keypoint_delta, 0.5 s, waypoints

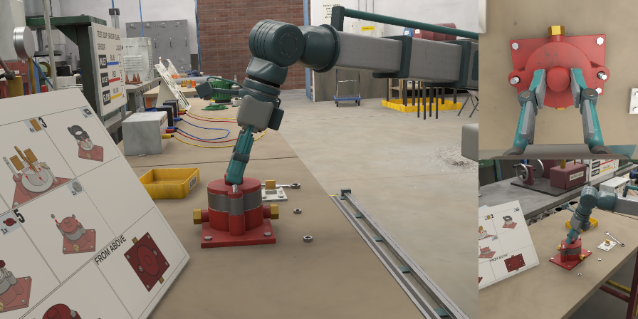R -18 200 895, -35 94 -1, -2 0 100, 31. Base. Camera 302, -1 20 98, 100 5 0

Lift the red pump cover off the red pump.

R500465500499501531500501468 B500500500
